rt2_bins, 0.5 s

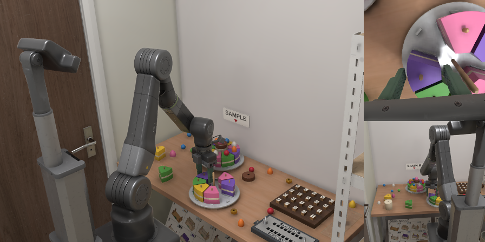R 459 50 62, 0 0 -100, -12 -99 0, 63. Base. Camera -555 -1050 999, 58 70 -41, 75 -66 -7

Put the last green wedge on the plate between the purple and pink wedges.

0 111 176 158 128 128 133 92 128 128 128
